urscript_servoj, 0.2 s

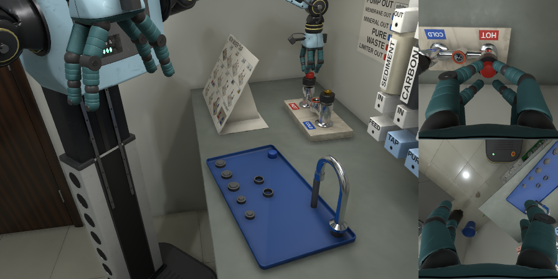R joints -21 134 46 119 -47 83 143, 366 -187 445, 0 0 -100, 0 100 0, 112, tips 19 -66 131, 19 66 131, -19 66 131, -19 -66 131. L joints 16 101 -52 65 -63 63 96, 286 698 181, 0 -1 -100, -69 72 0, 13, tips 19 14 131, 19 -15 131, -19 -15 131, -19 15 131. Torso joints 828. Base. Camera 717 -435 586, -56 66 -51, 79 61 -7
servoj([-0.3733, 2.3419, 0.8103, 2.0807, -0.8164, 1.4558, 2.4908]) # right
rq_move(0) # right
set_thumb([0.019, -0.066, 0.131]) # right
set_index([0.019, 0.066, 0.131]) # right
set_middle([-0.019, 0.066, 0.131]) # right
set_ring([-0.019, -0.066, 0.131]) # right
servoj([0.2718, 1.7562, -0.9050, 1.1415, -1.0973, 1.1018, 1.6779]) # left
rq_move(226) # left
set_thumb([0.019, 0.014, 0.131]) # left
set_index([0.019, -0.015, 0.131]) # left
set_middle([-0.019, -0.015, 0.131]) # left
set_ring([-0.019, 0.015, 0.131]) # left
set_torso([0.828])
set_base([0.000, 0.000, 0.0000])

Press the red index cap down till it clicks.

servoj([0.2721, 1.8022, -0.9560, 1.2042, -1.0547, 1.0587, 1.6840]) # left
rq_move(245) # left
set_thumb([0.019, 0.009, 0.131]) # left
set_index([0.019, -0.010, 0.131]) # left
set_middle([-0.019, -0.011, 0.131]) # left
set_ring([-0.019, 0.010, 0.131]) # left
set_base([0.000, 0.000, -0.0001])
